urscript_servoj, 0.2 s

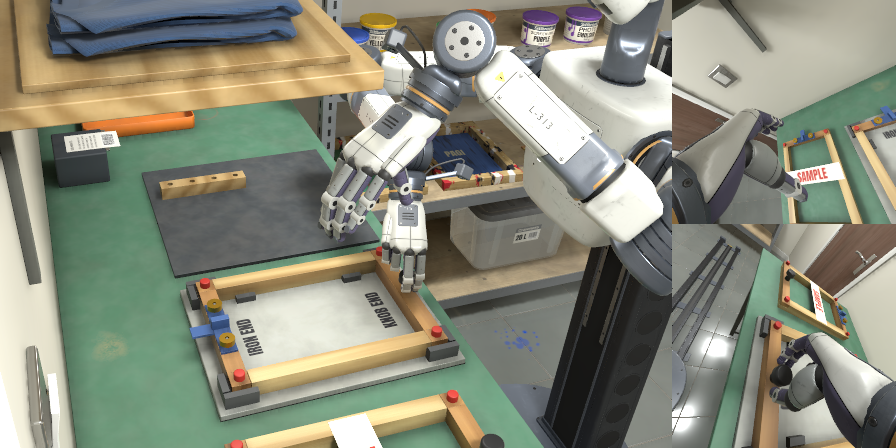R joints 80 38 -90 125 68 -55 21, 403 -1 76, 0 -1 -100, 34 94 -1, 37, tips 15 21 124, 24 72 125, 6 73 126, -10 41 58, -22 41 53. L joints 111 41 -72 84 71 -102 50, 611 253 412, 0 0 -100, -97 -24 0, 96, tips 15 12 123, 21 -106 124, 4 -106 125, -13 -107 122, -28 -104 102. Torso joints 628. Base. Camera 946 982 924, -31 -77 -56, -94 35 5
servoj([1.4004, 0.6670, -1.5794, 2.1833, 1.1796, -0.9544, 0.3698]) # right
rq_move(156) # right
set_thumb([0.015, 0.021, 0.124]) # right
set_index([0.024, 0.072, 0.125]) # right
set_middle([0.006, 0.073, 0.126]) # right
set_ring([-0.010, 0.041, 0.058]) # right
set_little([-0.022, 0.041, 0.053]) # right
servoj([1.9318, 0.7210, -1.2496, 1.4670, 1.2425, -1.7742, 0.8766]) # left
rq_move(0) # left
set_thumb([0.015, 0.012, 0.123]) # left
set_index([0.021, -0.106, 0.124]) # left
set_middle([0.004, -0.106, 0.125]) # left
set_ring([-0.013, -0.107, 0.122]) # left
set_little([-0.028, -0.104, 0.102]) # left
set_torso([0.628])
set_base([0.000, 0.000, 0.0000])

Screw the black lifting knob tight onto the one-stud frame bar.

servoj([1.4722, 0.6557, -1.6361, 2.0576, 1.5798, -0.8621, -0.2322]) # right
rq_move(158) # right
set_thumb([0.015, 0.022, 0.124]) # right
set_index([0.024, 0.073, 0.125]) # right
set_middle([0.006, 0.073, 0.125]) # right
set_ring([-0.010, 0.040, 0.065]) # right
set_little([-0.021, 0.039, 0.058]) # right
servoj([1.9326, 0.7186, -1.2501, 1.4647, 1.2422, -1.7751, 0.8763]) # left
set_base([0.000, 0.000, 0.0001])
